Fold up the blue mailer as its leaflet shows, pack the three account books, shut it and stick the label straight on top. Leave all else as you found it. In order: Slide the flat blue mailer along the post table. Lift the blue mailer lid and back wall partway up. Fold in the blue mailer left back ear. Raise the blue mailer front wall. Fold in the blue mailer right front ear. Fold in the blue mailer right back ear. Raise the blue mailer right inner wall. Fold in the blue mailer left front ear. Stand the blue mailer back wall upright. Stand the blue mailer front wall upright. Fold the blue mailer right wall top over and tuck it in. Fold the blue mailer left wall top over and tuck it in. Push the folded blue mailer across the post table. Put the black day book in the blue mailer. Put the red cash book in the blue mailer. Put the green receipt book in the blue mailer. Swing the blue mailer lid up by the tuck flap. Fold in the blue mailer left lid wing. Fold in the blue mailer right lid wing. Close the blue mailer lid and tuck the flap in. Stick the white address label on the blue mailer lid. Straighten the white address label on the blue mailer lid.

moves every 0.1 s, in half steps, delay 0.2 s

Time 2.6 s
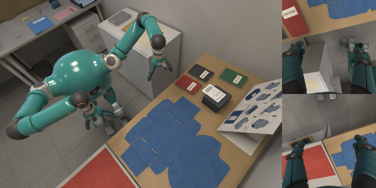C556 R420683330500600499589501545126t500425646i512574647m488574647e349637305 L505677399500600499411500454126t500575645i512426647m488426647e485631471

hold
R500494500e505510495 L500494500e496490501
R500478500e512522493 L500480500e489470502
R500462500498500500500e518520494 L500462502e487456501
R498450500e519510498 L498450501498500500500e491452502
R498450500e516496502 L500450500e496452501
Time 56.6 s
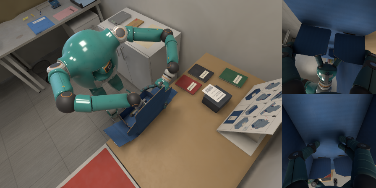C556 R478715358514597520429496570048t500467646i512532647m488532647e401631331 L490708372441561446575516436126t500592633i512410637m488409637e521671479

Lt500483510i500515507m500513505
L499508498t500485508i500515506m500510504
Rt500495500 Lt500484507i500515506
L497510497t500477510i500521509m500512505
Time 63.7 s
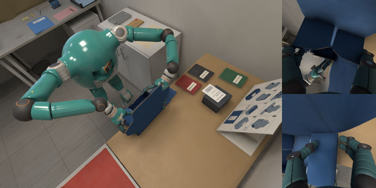C556 R462699328554582481443520420055t500462646i512534646m488534647e363623320 L490707371442562448578524442126t500587638i512417640m488427645e522669477

R495538488487512511500t500516497i500488498m500488498e536506504
R495530488491510510500t500509499i500494499m500494499 Lm500504501
R495524488494508507500t500504500i500497500
R493522488497506505500t500502500m500499500
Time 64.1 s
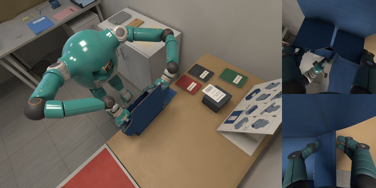C556 R463707326545583467435505424041t500470644i512527646m488527646e374624321 L490707371441562448577524441126t500588637i512416640m488427645e522669477

R492520490i500499500
R494518490t500504500i500498500m500498500
R494518490t500505500i500497500m500497500
R494518490t500506499i500496500m500497500
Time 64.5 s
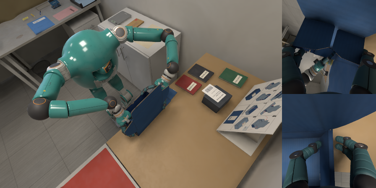C556 R462711324541583463433500426035t500473644i512524645m488524645e376625321 L490707371441562448577524441126t500588637i512416640m488427645e522669477

R499518496500502508500t500506499i500496500m500496500
R502518500499502512500t500507498i500495499m500495499 Lt500486507i500524509m500503501
R502512500500502508500t500508498i500495499m500495499 L500510498t500496502i500508504m500501500
Rt500508498i500495499m500495499 L500506498502500500500i500502501m500507502
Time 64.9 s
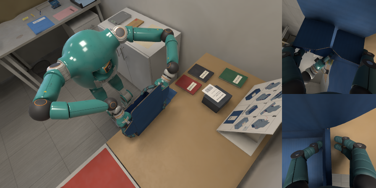C556 R462713324539584463433499426028t500476644i512520645m488521645e378627321 L490707371442562448577524441126t500588637i512416640m488427645e522669477

Rt500508498i500495499m500495499 L505500503t500486507i500510505m500515505
Rt500508498i500495499m500495499 L513494515500500498500t500477511i500518508m500522506
Rt500508498i500495499m500495499 L532482549500502492500t500473511i500521508m500525505
Rt500508498i500495499m500495499 L543470580500502482500m500525505
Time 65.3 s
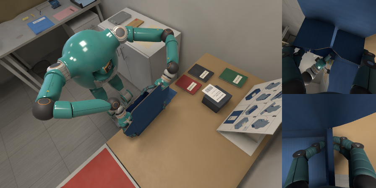C556 R462715324536586463432497427015t500483643i512515644m488515644e380627322 L490706371441562448577524441126t500589637i512415640m488427645e522669477

Rt500510497i500495499m500495499 L528460591504496468500i500525509m500515501
Rt500508498i500494499m500493498 L497454573509486463500t500481505i500518506m500513498
Rt500508497i500493498m500491497 L480462530524474475500t500484504i500514505m500511498
Rt500506498i500495499m500492498 L482476496531470491500t500512497i500502498m500491497
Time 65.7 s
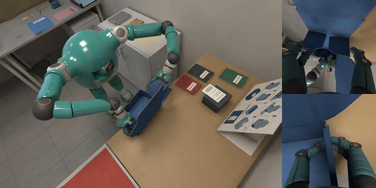C556 R462715324536586463432496427006t500488642i512510644m488512644e380627322 L496701386451570448580514442105t500564647i512434647m488451650e521659491

Rt500505499i500496499m500495499 L493490488t500510495i500501496m500495498
Rt500503500i500498500m500497500 L499500496506496501500t500500495i500499496m500501498
Rt500501500i500500501m500499500 Lt500487498i500507498m500503499
Rt500499500i500501500m500500501 Lt500484500i500511500m500504500
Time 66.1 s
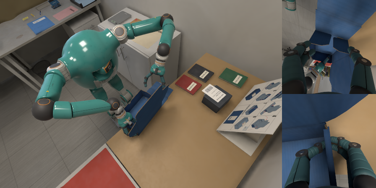C556 R462715323536586463432497427006t500487643i512509644m488510644e380627322 L493695388468583454590512458099t500564648i512444648m488453648e522650490

Rt500499500i500501500m500499500 L500500498t500486500i500512500m500502500
Rt500499501i500501501 L500500500i500505500
Ri500501501m500499500 L497496497504496501500t500494499i500505500
R500500502t500502500i500499500m500498499 L494492492510488500500t500502500i500504500m500504500
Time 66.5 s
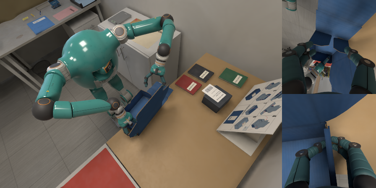C556 R462715324536586463432497427009t500485644i512511645m488512646e380627322 L493695388467583454590513458076t500548646i512453647m488458647e522650490

Rt500509497i500494498m500492497 L485488478525474500500t500492499i500512499m500512499
Rt500517493i500487495m500486494 L476486461539462501500t500499500i500502500m500501500
Rt500520490i500485493m500483492 L472488446541452500500t500490499i500505500m500503500
Ri500487494 L470494435536448494500t500502500i500496500m500494500
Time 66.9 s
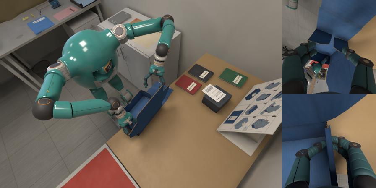C556 R462714324536586463432497427009t500486645i512511646m488512646e380627322 L491693386471587459594517469065t500543646i512460647m488462646e522650484

Rt500519490i500486494m500483492 L468500429535446492500i500497500
L468504427533444491500m500496500
L472512428533444491500
L477524431531446491500
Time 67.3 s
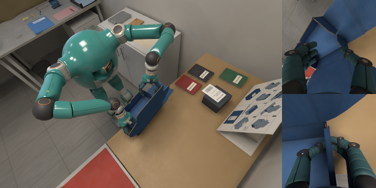C556 R462715324536586463432497427004t500489644i512509645m488510645e380627322 L485692373485596478598518510062t500540645i512460646m488461646e520647456

L491556444523454491500
L503584460512462493500
R500500500505500495500 L509588478505474495500
R498498500511500488500 L507574489503486497500
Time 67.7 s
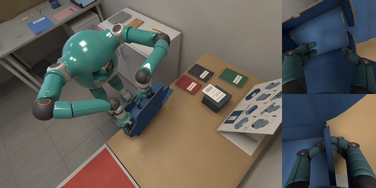C556 R462715324536586463432497427004t500489644i512509645m488510645e380627322 L480699359497600497587504550065t500542645i512459646m488460646e510646431

R498498500512500484500i500488495m500482492 L501558494
R498498500511500486500 L500544498
L500526500
R502496500503500497500
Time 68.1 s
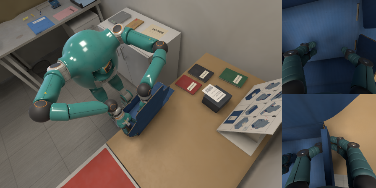C556 R462715324542585468432506427004t500488644i512508645m488510645e375628320 L482715356500600501579500561065t500542645i512459646m488459646e507654427

Li500499501m500498501
hold
R502496500498498500500t500518491i500491497m500484493 Lt500500501
R501494502484490500500t500514493i500495498m500487494 Li500498501m500497501
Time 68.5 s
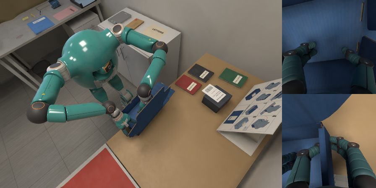C556 R461715324544585470432510427004t500488644i512508645m488510645e373629319 L481716356500600499580501560065t500542645i512460646m488460646e507654427

R501492502467484500500t500511495i500497499m500489495
R501492502461482501500t500509496i500497499m500491496 Li500498501
R501490502458480502500t500508497m500492497 Lm500496502
R501490502458480502500t500507497i500496499m500494498e525494508
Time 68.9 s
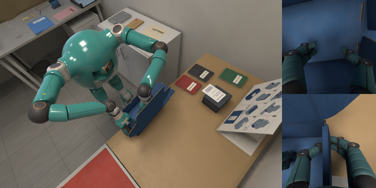C556 R462714324546581463437500422005t500488644i512510646m488509645e375629320 L482716356500600500580501560065t500542645i512460646m488460646e507654427

R500494500463482501500t500506497i500495498m500495498e523496508
R500502500475488500500m500497498 Li500497501m500495501
R500512500486496497500t500506497i500493497m500498499
R498522500493500494500i500493497 Li500497501
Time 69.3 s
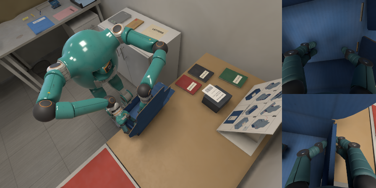C556 R462713324552568448449475417006t500487645i512513648m488507645e380629321 L482716356500600499579501561065t500542646i512460647m488460647e507654427

R497530497494500492500t500505498i500494498 Lm500495501
R497538497492500492500i500493497m500499501 Lt500501501
R495544497490500489500t500504499m500499500 Lm500495501
R495544497 Lt500502500m500494500
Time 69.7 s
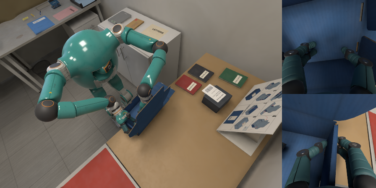C556 R462713324553565446450472418007t500487644i512514648m488508644e381630321 L482716356500600499579501561065t500541646i512459647m488460647e507654427

hold
hold
Lt500502500
Li500496501
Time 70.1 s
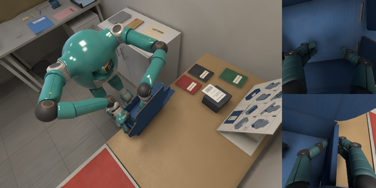C556 R462713325554565446451473417007t500489644i512516648m488510645e381631321 L482716356500600499579501561065t500542646i512460647m488459647e507654427

hold
Lm500498501
Rt500502499i500493498m500498500 Lm500499501
R493534494494504490500t500501500i500497499m500499500
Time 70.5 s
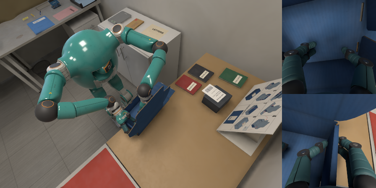C556 R462713325554565446451473417007t500489644i512516648m488510645e381631321 L482716356500600499579501561067t500542645i512460647m488457647e507655427

R495524495500506492500t500499500i500501500m500501500 Lt500502501
R497512495504508491500t500498500i500502500m500502500 Li500495501m500500501
R497500495506508491500t500496500i500504500m500503500 L501516502m500501500
R499490496516512492500t500496500i500505500m500504500 L496476507501504496500e503476505
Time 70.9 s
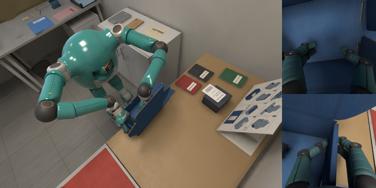C556 R462713325553567448449476418008t500488644i512516648m488510646e380631321 L482716356499600499579501561067t500542645i512460647m488457647e507655427

R499478496526516494500t500494500i500503499m500506500 L490430514498510493500m500502500e506448510
R493460504533518502500i500501499 L480400522494514490500t500500499i500500499
R482446514538516511500t500497501i500499499m500504501e469446511 L471408536495518488500t500499499i500503499
R471430526536510521500e469432519 L457442558495532486500
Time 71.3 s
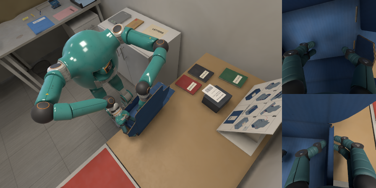C556 R462711324551572453441489420017t500483645i512521648m488515646e376629320 L481709357502600498581499558070t500544646i512456648m488457647e508649428

R463424532532502528500t500499501 L445478577496548483500t500499500
R473446526522498522500i500499500m500501500 L435498591497556479500i500501500
R489480512 L430506594499556479500
L436516588498554481500
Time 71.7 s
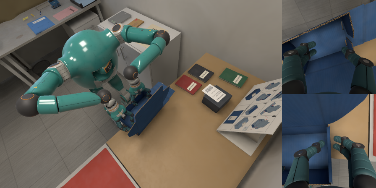C556 R456697329536588469435500424022t500480646i512520647m488518647e369617323 L472695369512599492593492537067t500543645i512458647m488458647e510640434

L445524575498550481500
L466544547500532490500
L487562520500512498500
L504562501502504500500e506536499
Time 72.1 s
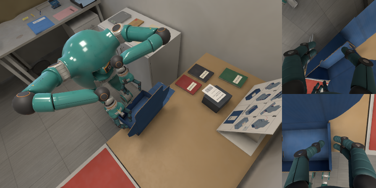C556 R454694330533591473436500423022t500480646i512519647m488519647e368615324 L458698387522596482597477498067t500542645i512458647m488458647e511638435

L514548493e509526506
R500500500 L519528490500504500500e509514513
L521512489500508500500
L521504489500510500500
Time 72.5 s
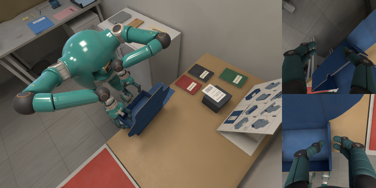C556 R454694330533591473436500423022t500480646i512519647m488519647e368615324 L458710389522596481597476492067t500542645i512458647m488458647e512645435

L523502489500510500500
L523502489500508500500
L521504491500508502500
L506502501
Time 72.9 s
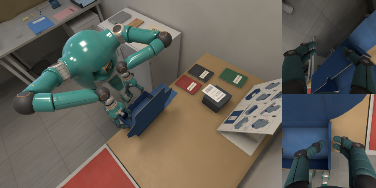C556 R454694330533591473436500423022t500480646i512519647m488519647e368615324 L463712386521596480596476485066t500542645i512458647m488458647e514646439

L488500516500502500500
L484500515
hold
hold
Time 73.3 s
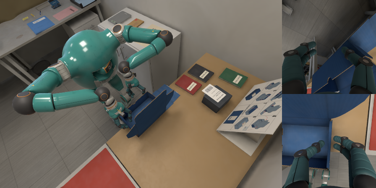C556 R454694330533591473436500423022t500480646i512519647m488519647e368615324 L464712387520596479595476482066t500542645i512459647m488458647e515646441

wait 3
R500500502 L498500501
hold
R501500502
hold
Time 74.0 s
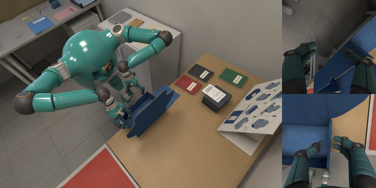C556 R454694331533591473436500423022t500480646i512519647m488519647e368615324 L463712388520596479595476482066t500542645i512459647m488458647e515646440

R500500500
R501500502501502502500t500497500i500503500m500503500 L503498503501502502500t500497500i500503500m500503500
R516498527512512511500t500491500i500509500m500509500 L532490528507520512500t500495500i500505500m500505500
R536498554524520522500t500497500i500503500m500503500 L567480555515540524500t500495500i500505500e546476643
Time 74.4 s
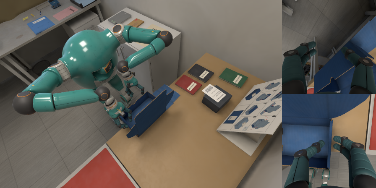C556 R454694331533591473436500423022t500480646i512519647m488519647e368615324 L463712388520596479595476482066t500542645i512459647m488458647e515646440

R544506564527522525500t500492500i500509500m500509500 L587480566505546530500t500496500i500505500m500505500
R538518554527522525500t500486500i500514500m500515500 L590484561491544531500t500495499m500504499
R525538533524518520500t500485500i500515500m500515500 L584494551479540528500t500499500i500501500m500501500
R519552515519512515500 L582498542472536524500i500501500m500501500
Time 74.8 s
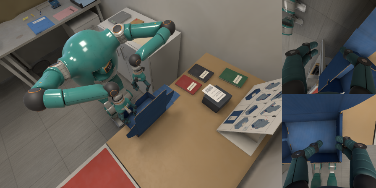C556 R460694340518597483427501432034t500474646i512525647m488525647e381615327 L475708397501598482591492459057t500537646i512463647m488463647e522643466

R513558505516508512500 L579502539468532521500
R510554502510506511500 L573510540467528517500m500501500
R506548499506504508500e524526504 L567518539466526514500
R504542501505502503500 L559522539464522512500
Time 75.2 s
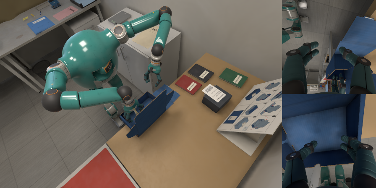C556 R464705345504600497420501440063t500459646i512539647m488539647e393623329 L493708407476591467578498437054t500536645i512465647m488465647e518641500

R502534500 L548530538463514508500
R500530498 L540536538462508505500
R500526498 L535544535462506503500
R500516500 L525560524467506500500
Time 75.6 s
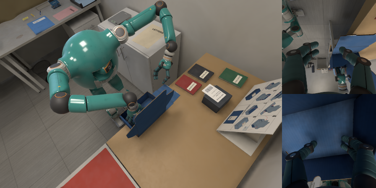C556 R465714346500600501419500442064t500459646i512540647m488539647e397628329 L506713416462577449568486428054t500536645i512465647m488465647e512638513

L510576509475506500500
L490566483485504501500
R498516500i500499501 L470544464
L458514451
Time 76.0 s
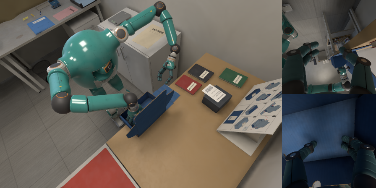C556 R465715346500600499418499442064t500459646i512540646m488540646e397629329 L511725421459563434566471431054t500536645i512465647m488465647e512643515

Rm500499501e497510495 L458496451e512508476
L475494467
hold
hold
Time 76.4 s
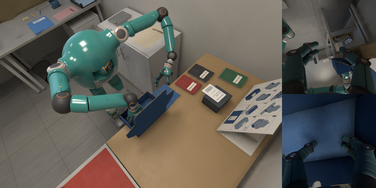C556 R465716346499600499418499442064t500459646i512540646m488540646e398629329 L503730412458561433565469431054t500536645i512465647m488465647e515649510

Rt500501499
Ri500498501
hold
L502500499
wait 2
L502496499
L507468498
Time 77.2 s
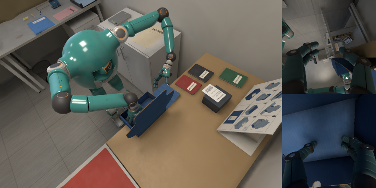C556 R465716346499600499418499442063t500460645i512540646m488540646e398629329 L502730411458561433565469431054t500536645i512465647m488465647e516649509

L511440496499502498500t500499500
Rt500499501i500498502 L515434489493508486500
L520440478488518472500
Rm500499501 L524450469485528461500
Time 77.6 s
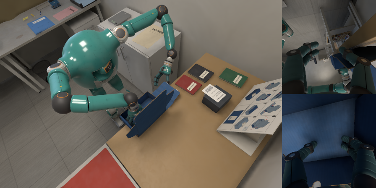C556 R465716346499600499418499442063t500460645i512540646m488540646e398629329 L504721410458561433564467430053t500535645i512465647m488465647e514645511

L525454463480534454500
L521458456479536452500t500501500
L517462455481536450500
Ri500498501 L516464452482538448500
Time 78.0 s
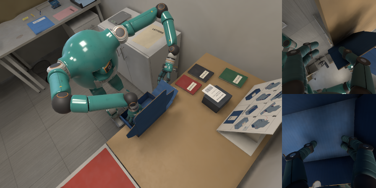C556 R465715346499600499418499442064t500459646i512540647m488540647e398629329 L509710404463564433534442426052t500535645i512465647m488465647e514642510

Rm500500501 L512466451483538451500e512496466
L506466448485538451500e515500462
L503466443487536450500t500502500e515502456
Ri500499500 L500470440490536448500
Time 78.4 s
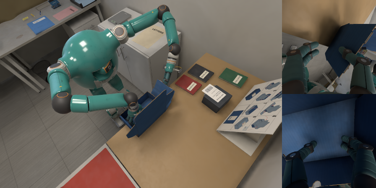C556 R465715346499600498418498442064t500459646i512540647m488540647e398629329 L512702393469568434487428431052t500535645i512465647m488465647e517642504

Ri500498500 L490472438491538451500
Rm500499500 L485472435493536451500
Rm500499500 L479478433497534452500
Rm500499500 L476482439502520459500
